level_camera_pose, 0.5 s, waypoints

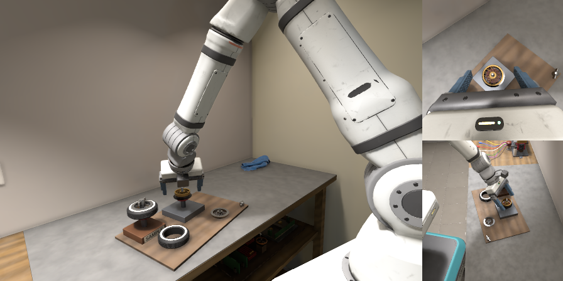R -102 275 678, -11 81 58, 98 0 19, 95. Camera 362, -1 18 98, 100 4 0
R475569420489581558598500519095

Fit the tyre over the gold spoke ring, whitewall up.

R473560395480580556594500534095
